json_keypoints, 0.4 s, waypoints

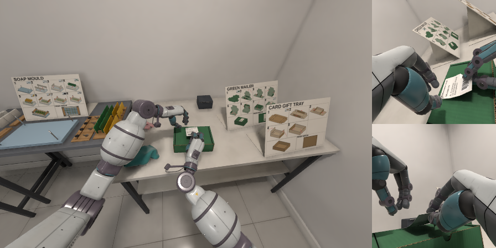R 694 -4 887, 95 6 -32, 30 -52 80, 0, tips 22 54 151, 32 65 154, 6 65 152. L 759 66 919, 19 -29 -94, -60 73 -35, 19, tips 21 -38 153, 29 -77 155, 5 -78 154. Base. Head 4 42. Camera 216 6 1409, 74 5 -67, 7 -100 0
{"right": {"points": [581.0, -11.8, 925.3, 691.4, 1.1, 879.0, 697.5, -9.4, 894.9], "thumb": [22.0, 54.2, 151.2], "index": [32.0, 65.1, 153.7], "middle": [6.0, 64.6, 151.8]}, "left": {"points": [736.2, 100.3, 1031.2, 748.0, 79.8, 911.9, 771.0, 51.9, 925.2], "thumb": [21.5, -38.5, 153.0], "index": [29.4, -76.8, 154.8], "middle": [5.4, -78.0, 154.4]}, "base": [0.0, 0.0, 0.000], "head": [0.069, 0.732]}

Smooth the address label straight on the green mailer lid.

{"right": {"points": [580.8, -12.4, 924.9, 691.1, 0.6, 878.4, 697.2, -9.9, 894.3], "thumb": [26.8, 74.6, 142.3], "index": [28.7, 45.1, 143.9], "middle": [6.7, 62.7, 150.1]}, "left": {"points": [757.3, 30.2, 1009.9, 772.9, 7.1, 891.6, 793.1, -22.8, 906.5], "thumb": [20.8, -38.4, 153.3], "index": [29.4, -77.1, 154.9], "middle": [5.4, -78.7, 154.4]}}
